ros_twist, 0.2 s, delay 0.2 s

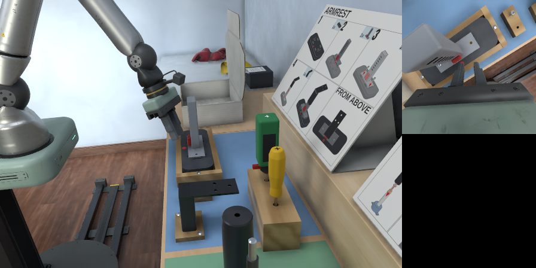R 498 -72 99, 30 -15 -94, -48 -88 -2, 20. Camera 534 -879 485, 4 90 -44, 99 -8 -7

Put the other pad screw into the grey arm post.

twist: {linear: {x: 0.052, y: -0.170, z: -0.042}, angular: {x: 0.01, y: 0.01, z: 0.63}}
gripper: {position: 0.020}
